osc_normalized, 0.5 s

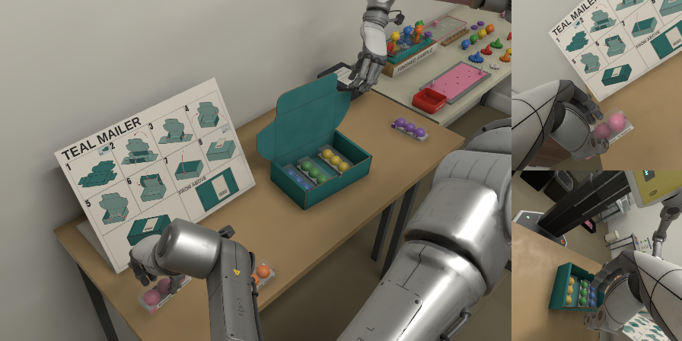R 645 -145 210, 18 38 -91, -90 43 0, 45, tips 14 20 134, 25 81 136, 7 82 135, -12 81 131. L 426 535 130, 0 1 -100, -97 -23 -1, 31, tips 15 -27 134, 25 -74 135, 6 -75 135, -12 -73 132. Base. Camera -121 698 916, 61 -41 -68, -56 -83 0

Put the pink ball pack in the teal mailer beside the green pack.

[0.000, 0.000, 0.000, 0.000, 0.000, 0.000, 0.14, 0.000, 0.000, 0.000, 0.000, 0.000, 0.000, 0.000, 0.000, 0.000, 0.000, 0.000, 0.000, 0.002, -0.199, 0.004, -0.002, 0.003, -0.226, 0.68, 0.002, 0.002, 0.000, 0.000, 0.000, 0.000, 0.000, 0.000, 0.000, 0.000, 0.000, 0.000, 0.000, 0.000, 0.000]
